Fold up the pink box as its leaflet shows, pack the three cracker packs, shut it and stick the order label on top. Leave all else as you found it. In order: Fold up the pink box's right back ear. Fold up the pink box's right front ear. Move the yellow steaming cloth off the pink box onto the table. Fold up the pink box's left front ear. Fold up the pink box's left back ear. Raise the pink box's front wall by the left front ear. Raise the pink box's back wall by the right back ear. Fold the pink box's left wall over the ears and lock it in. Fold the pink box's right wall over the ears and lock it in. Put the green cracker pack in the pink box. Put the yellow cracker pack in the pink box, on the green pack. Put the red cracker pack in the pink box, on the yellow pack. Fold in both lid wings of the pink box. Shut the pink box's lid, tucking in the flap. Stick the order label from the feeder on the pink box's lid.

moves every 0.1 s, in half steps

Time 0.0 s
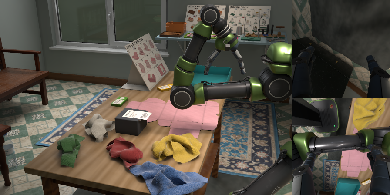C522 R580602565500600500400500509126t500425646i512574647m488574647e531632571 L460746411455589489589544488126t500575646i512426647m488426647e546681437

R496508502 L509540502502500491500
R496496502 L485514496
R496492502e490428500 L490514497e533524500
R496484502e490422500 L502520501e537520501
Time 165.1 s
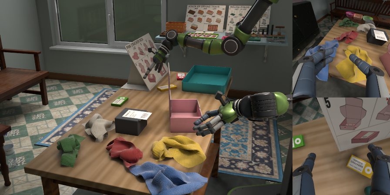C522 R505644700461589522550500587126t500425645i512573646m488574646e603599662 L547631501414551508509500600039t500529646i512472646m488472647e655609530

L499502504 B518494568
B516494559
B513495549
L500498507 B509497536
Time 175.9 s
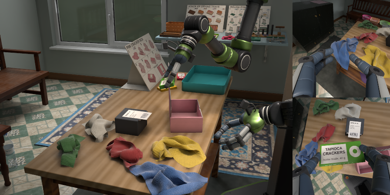C522 R526605552455589506513500599097t500443646i512553647m488561646e601606618 L560631479414550489488500599039t500529646i512472646m488472647e664609534

R610592570501488498500
R590604597501490498500
R568608618500492497500
R550610629
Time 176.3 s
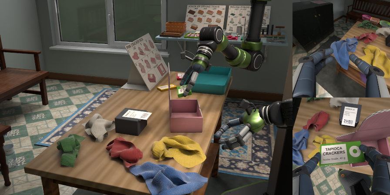C522 R541616562454589504508500600097t500443646i512553647m488561646e621609635 L560631479414550489488500599039t500529646i512472646m488472647e664609534

R535610638501494498500
R527610642
R518606637
R514596627
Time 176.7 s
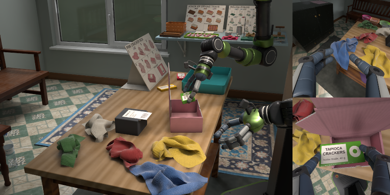C522 R547634585455589502505501600097t500443646i512553647m488561646e641606645 L560630479414550489488500599039t500529646i512472646m488472647e664609534

R507574599
R503552568
R501532538
hold
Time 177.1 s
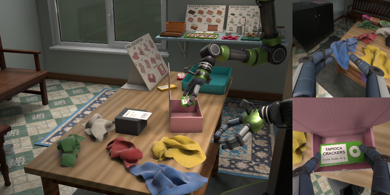C522 R549643597454589502505500600097t500443646i512553647m488561646e650604644 L560631479414550489488500599039t500529646i512472646m488472647e663609533

R497512510
hold
hold
hold
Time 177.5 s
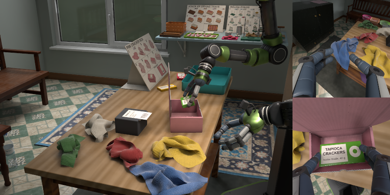C522 R549643597454589502505500600097t500443646i512553647m488561646e651604644 L560631479414550489488500599039t500529646i512472646m488472647e664609534

R485510506501504498500
R475516506500506497500
R474528505
R482546504
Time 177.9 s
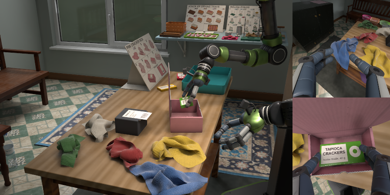C522 R548644598455589503507500600097t500443646i512553647m488561646e650604643 L560631479414550489488500599039t500529646i512472646m488472647e664609534

R489568504
R495590504
R496604505
R496608505
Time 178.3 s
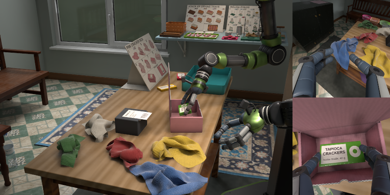C522 R546655598455589503508500600097t500443646i512553647m488561646e649605643 L560631479414550489488500599039t500529646i512472646m488472647e664609534

R496590505
R498566506
R498540506
hold
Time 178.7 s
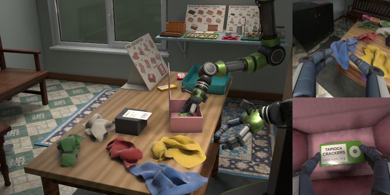C522 R546665598455589503508500600097t500443646i512553647m488561646e648605643 L560631479414550489488500599039t500529646i512472646m488472647e664609534

hold
hold
hold
R495508506501500498500
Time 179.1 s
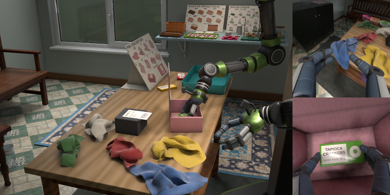C522 R546666598455589504507500600098t500442646i512553647m488562646e648605643 L560631479414550489488500599039t500529646i512472646m488472647e664609534

hold
hold
hold
R495508506501500498500
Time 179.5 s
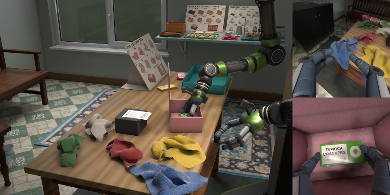C522 R546666598454589504507499600099t500441646i512554647m488562645e648605643 L560631479414550489488500599039t500529646i512472646m488472647e664609534

hold
hold
hold
R495508506501500498500
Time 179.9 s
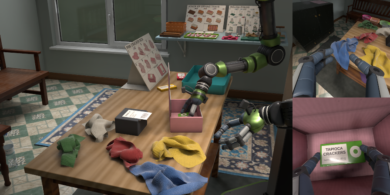C522 R546666598454589505507498600100t500441646i512554647m488562645e648605643 L560631479414550489488500599039t500529646i512472646m488472647e664609534

hold
hold
hold
hold
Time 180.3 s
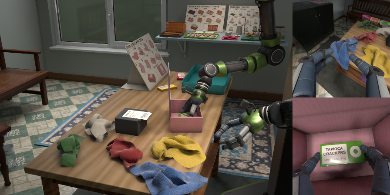C522 R546666598454589505507498600100t500441646i512554647m488562645e648605643 L560631479414550489488500599039t500529646i512472646m488472647e664609534

R496510505500500497500t500507501i500498501m500493501
R496512505498502496500t500501500i500499500m500499500
R498512506t500499500i500501500m500501500
R498512506t500497500i500503500m500502500
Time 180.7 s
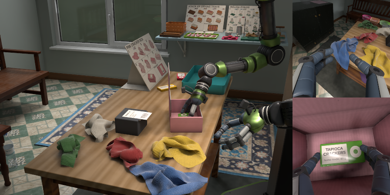C522 R546666598455589505508499600102t500440645i512554647m488564645e648605643 L560631479414550489488500599039t500529646i512472646m488472647e664609534

R496510505497500498500t500496500i500504500m500503500
Rt500493500i500511500m500506500
Rt500490500i500516500m500508501
Ri500519498m500504501
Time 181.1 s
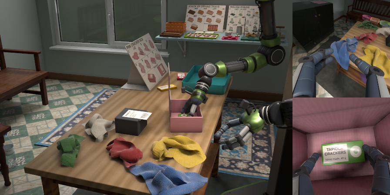C522 R546666598455589503508500600118t500432645i512564647m488571645e648605643 L560631479414550489488500599039t500529646i512472646m488472647e664609534

R495508506501500498500
R496508505i500502500m500498501
Ri500497501
hold
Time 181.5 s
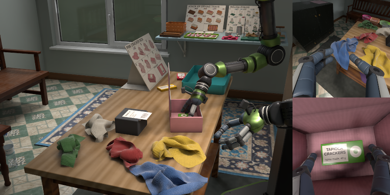C522 R546666598455589503508500600126t500428645i512573646m488571646e648605643 L560631479414550489488500599039t500529646i512472646m488472647e664609534

R496506505
R495504506
R495492506
R495468506
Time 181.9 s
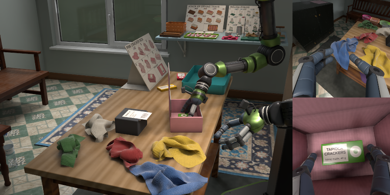C522 R546666598455589503508500600126t500428645i512571647m488571646e648605643 L560631479414550489488500599039t500529646i512472646m488472647e664609534

R496440505
R496412505
R504402505
R521406506501498498500
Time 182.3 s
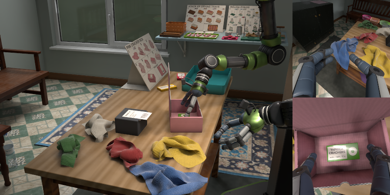C522 R546654598455589503507500600126t500428645i512571647m488571646e649605643 L560631479414550489488500599039t500529646i512472646m488472647e664609534

R530420526509494492500
R530436569525484477500
R519450616540482465500
R507462649544486463500
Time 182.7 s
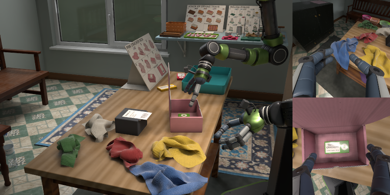C522 R552642605461592508501491600126t500428645i512571647m488571646e650604641 L560631479414550489488500599039t500529646i512472646m488472647e664609534

R493472666539498469500
R483482673529512482500
R472494675519528492500
R467510674510540500500
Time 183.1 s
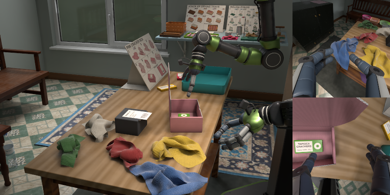C522 R551637630472593524502475597126t500428645i512571647m488571646e643607633 L560631479414550489488500599039t500529646i512472646m488472647e664609534

R466530673503552500500
R468548672495564496500
R471562669489574491500
R470570666481582488500
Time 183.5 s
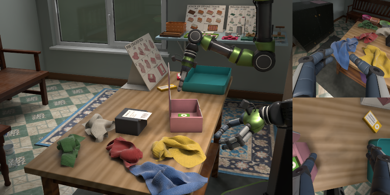C522 R547642656482594529530477592126t500428645i512571647m488571646e634608629 L560631479414550489488500599039t500529646i512472646m488472647e664609534

R464564664477586490500
R453548663479586494500
R444528664488580503500
R440508666500568510500
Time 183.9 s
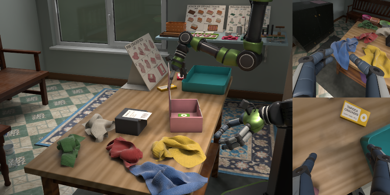C522 R542648681497597523566485573126t500428645i512571647m488571646e618609636 L560631479414550489488500599039t500529646i512472646m488472647e664609534

R444506661508554519500
R448518649506544528500
R457532625504534531500
R467534593501524528500
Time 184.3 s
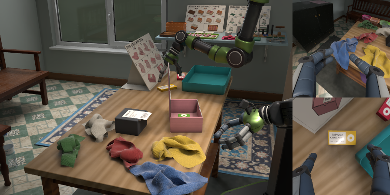C522 R535649703493596526584492553126t500428645i512571647m488571646e610608644 L560631479414550489488500599039t500529646i512472646m488472647e664609534

R476528560500516520500
R484520533
hold
hold
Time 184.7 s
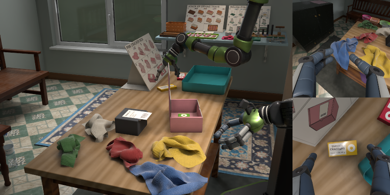C522 R532652710487596526588499547126t500428645i512571647m488571646e609608647 L560631479414550489488500599039t500529646i512472646m488472647e663609533

hold
hold
hold
R500548510
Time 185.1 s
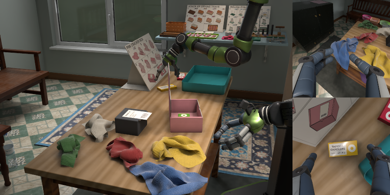C522 R532652710486595527588500547126t500428645i512571647m488571646e609608647 L560631479414550489488500599039t500529646i512472646m488472647e664609534

R503584515500502500500
R503600515
R501588511
R498566509
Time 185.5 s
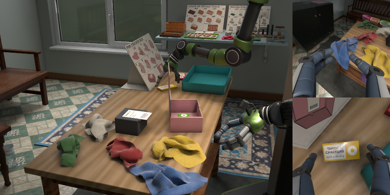C522 R533663712486595527589500546126t500428645i512571647m488571646e609608647 L560631479414550489488500599039t500529646i512472646m488472647e664609534

R496546505
R496530505
R496520502
hold
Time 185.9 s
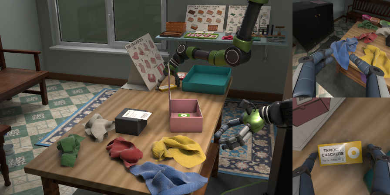C522 R533668712486595527589500546126t500428645i512571647m488571646e609608647 L560631479414550489488500599039t500529646i512472646m488472647e664609534

hold
hold
hold
hold
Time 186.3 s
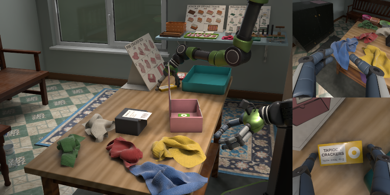C522 R533668712486595527589500546126t500428645i512571647m488571646e609608647 L560631479414550489488500599039t500529646i512472646m488472647e664609534

hold
R496510505
R496514505
R496516505
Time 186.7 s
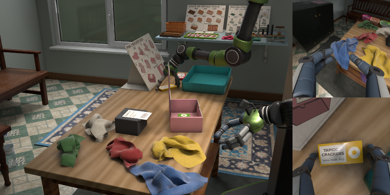C522 R533668712486595527589500546126t500428645i512571647m488571646e609608647 L560631479414550489488500599039t500529646i512472646m488472647e664609534

hold
hold
hold
R496512505t500505500i500495500m500494500
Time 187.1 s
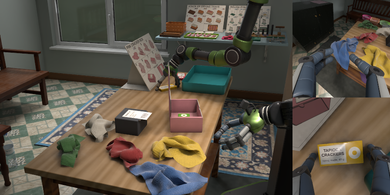C522 R533668712487595527589499546126t500428645i512571647m488572646e609608647 L560631479414550489488500599039t500529646i512472646m488472647e664609534

R496510505
Rt500505500i500496500m500493501
Rt500505500i500496500m500492501
Rt500505500i500496500m500492501
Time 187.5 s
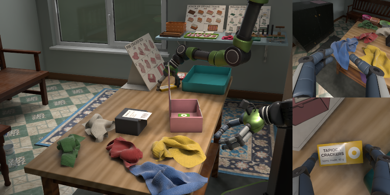C522 R533668712487595527589499546117t500433646i512566647m488569646e609608647 L560631479414550489488500599039t500529646i512472646m488472647e664609534

Rt500505500i500496500
Rt500505500i500496500m500492501
Rt500499500i500501500m500492501
Rt500499500m500492501
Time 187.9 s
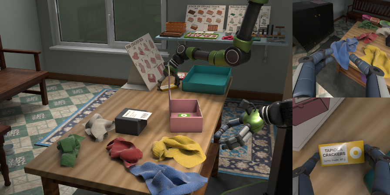C522 R533668712487595527589499546108t500438645i512563647m488564646e609608647 L560631479414550489488500599039t500529646i512472646m488472647e664609534

Rm500492501
Rm500492501
Rt500502500i500499500m500496501
Rt500507501i500496501m500493502
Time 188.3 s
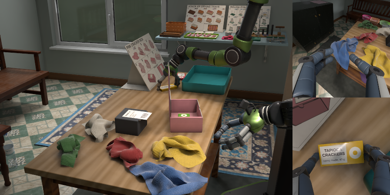C522 R533668712487595527589499546109t500437645i512564647m488562645e609608647 L560631479414550489488500599039t500529646i512472646m488472647e664609534

Rt500511502i500492501m500490502
Rt500511502m500488502
Rt500510501i500492501m500487502
Ri500492501m500486502
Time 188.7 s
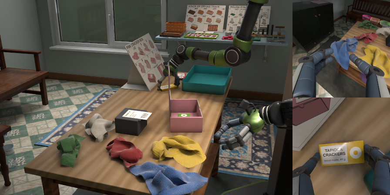C522 R533668712487595527589499546105t500440646i512562647m488562646e609608647 L560631479414550489488500599039t500529646i512472646m488472647e664609534

hold
hold
hold
R495508504
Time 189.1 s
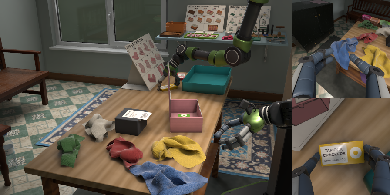C522 R533668712487595527589499546105t500440646i512562647m488562646e609608647 L560631479414550489488500599039t500529646i512472646m488472647e664609534

R495504504
R495496504
R496486505
R496466505
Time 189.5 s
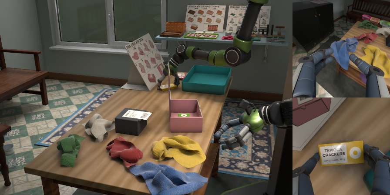C522 R533667712486595527589500546104t500439645i512561647m488561646e609608647 L560631479414550489488500599039t500529646i512472646m488472647e664609534

R496448505
R495428504
R501414498
R531414476500494500500
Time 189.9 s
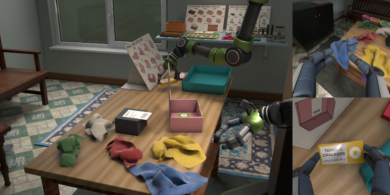C522 R533658712486595527589500546104t500439645i512561647m488561646e609608647 L560631479414550489488500599039t500529646i512472646m488472647e664609534

R564422446500486500500t500511502m500489502
R581428414500476500500
R581428391500468500500
R565428373498458499500
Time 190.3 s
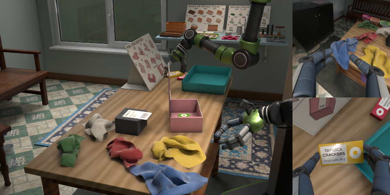C522 R543644701483595526584500555104t500439646i512561647m488561646e618609638 L560631479414550489488500599039t500529646i512472646m488472647e664609534

R548430363498452499500
R529436354498446499500
R519442348498444499500
R509452343498444499500
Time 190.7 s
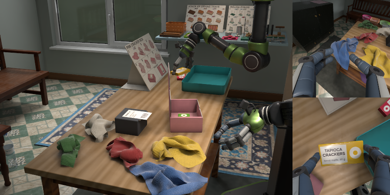C522 R550632679477595521567500574104t500439646i512561647m488561646e627609629 L560631479414550489488500599039t500529646i512472646m488472647e664609534

R505460340498444499500
R500472339497444500500
R497484336497444500500
R494498334497448500500
